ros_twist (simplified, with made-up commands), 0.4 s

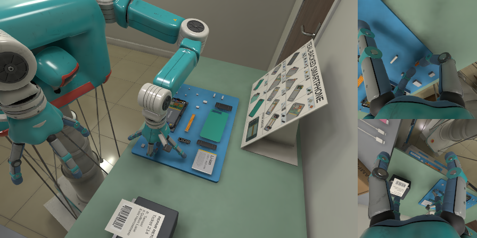R 356 -150 223, 0 0 -100, 0 100 0, 126, tips 0 -73 123, 72 0 123, 0 72 123, -72 0 123. L 409 101 23, 1 0 -100, 28 -96 1, 15, tips 0 14 111, 96 0 109, 0 -14 111, -96 0 108. Camera 692 -221 592, -38 60 -70, 81 59 6

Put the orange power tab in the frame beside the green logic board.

right_twist: {linear: {x: 0.000, y: 0.000, z: 0.000}, angular: {x: 0.00, y: 0.00, z: 0.00}}
right_gripper: {position: 0.126}
right_thumb: {thumb_x: 0.000, thumb_y: 0.000, thumb_z: 0.000}
right_index: {index_x: 0.000, index_y: 0.000, index_z: 0.000}
right_middle: {middle_x: 0.000, middle_y: 0.000, middle_z: 0.000}
right_ring: {ring_x: 0.000, ring_y: 0.000, ring_z: 0.000}
left_twist: {linear: {x: 0.000, y: -0.001, z: -0.011}, angular: {x: 0.00, y: 0.00, z: 0.00}}
left_gripper: {position: 0.014}
left_thumb: {thumb_x: 0.000, thumb_y: 0.000, thumb_z: 0.000}
left_index: {index_x: 0.000, index_y: 0.000, index_z: 0.000}
left_middle: {middle_x: 0.000, middle_y: 0.000, middle_z: 0.000}
left_ring: {ring_x: 0.000, ring_y: 0.000, ring_z: 0.000}
